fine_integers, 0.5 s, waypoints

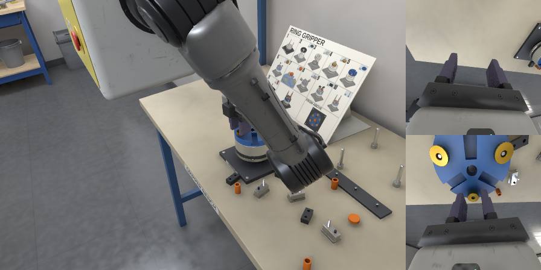R 275 28 148, 0 0 -100, 12 -99 0, 31. L 351 358 229, 0 0 -100, -6 -100 0, 60. Base. Camera -140 -662 698, 32 75 -58, 88 -46 -11
27483,2757,14766,31329,1954,14,3081,35082,35788,22894,-31400,866,-63,6039,0,0,0

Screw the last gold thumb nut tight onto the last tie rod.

27483,2756,14766,31320,2091,14,1381,35045,35777,22861,-31405,874,-64,6039,3,-12,3
